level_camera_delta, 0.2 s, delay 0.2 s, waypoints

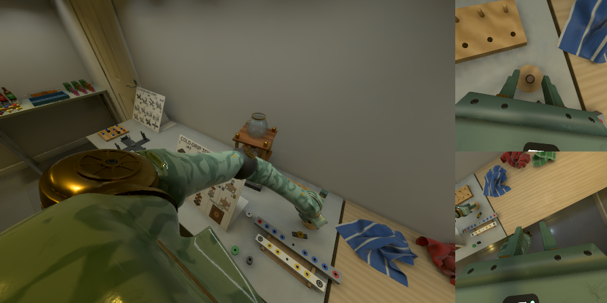R 484 203 -202, 30 92 24, 62 0 -78, 34. L 372 652 319, 46 87 19, 39 -1 -92, 46. Base. Head 51 40. Camera 704, 0 65 76, 100 0 0

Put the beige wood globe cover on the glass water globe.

R500500500500500500500 L501516500500500500500 B500500500
